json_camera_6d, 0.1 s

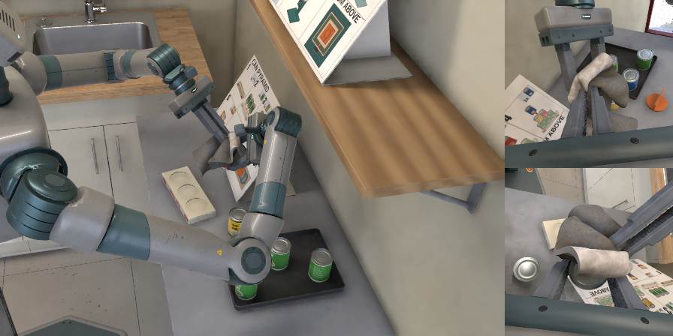R -52 -33 1563, -49 27 83, 4 -94 33, 57. L -71 -80 1530, 61 77 20, -58 61 -54, 8. Base. Camera 1225, 6 -76 -65
{"right": {"position": [-0.052, -0.033, 1.563], "rotation": [-0.873, -0.194, -0.446, 0.041, -0.943, 0.331], "gripper": 0.057}, "left": {"position": [-0.071, -0.080, 1.530], "rotation": [0.532, -0.215, -0.819, -0.584, 0.607, -0.539], "gripper": 0.008}, "base": [0.000, 0.000, 0.000]}

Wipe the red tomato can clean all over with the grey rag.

{"right": {"position": [-0.057, -0.037, 1.564], "rotation": [-0.875, -0.166, -0.454, 0.013, -0.947, 0.322], "gripper": 0.047}, "left": {"position": [-0.097, -0.068, 1.570], "rotation": [0.467, -0.293, -0.834, -0.580, 0.610, -0.539], "gripper": 0.006}, "base": [0.000, 0.000, 0.000]}
